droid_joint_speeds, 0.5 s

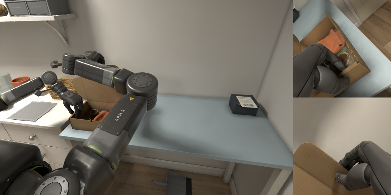R joints 111 17 -84 93 29 -77 74, 657 11 297, 64 1 -77, 77 8 64, 1, tips 15 37 124, 20 53 125, 4 53 124, -13 52 122, -28 57 109. L joints 85 35 -66 79 105 -81 -55, 546 123 64, 0 0 -100, 8 100 0, 5, tips 15 -35 124, 20 -55 126, 4 -54 125, -13 -53 121, -28 -51 110. Torso joints 188. Base. Camera -64 -411 567, 84 19 -50, 20 -98 -4

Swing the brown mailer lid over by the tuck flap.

[-0.06, 0.07, -0.11, 0.37, -0.37, -0.19, 0.26, 1.00, 0.000, 0.000, 0.000, 0.001, 0.002, 0.002, 0.000, 0.000, 0.000, 0.001, -0.002, -0.002, 0.000, 0.000, 0.000, 0.00, 0.00, 0.00, 0.00, 0.00, 0.00, 0.00, 1.00, 0.000, 0.000, 0.000, 0.000, 0.000, 0.000, 0.000, 0.000, 0.000, 0.000, 0.000, 0.000, 0.000, 0.000, 0.000, 0.001, 0.000, 0.000, 0.000]
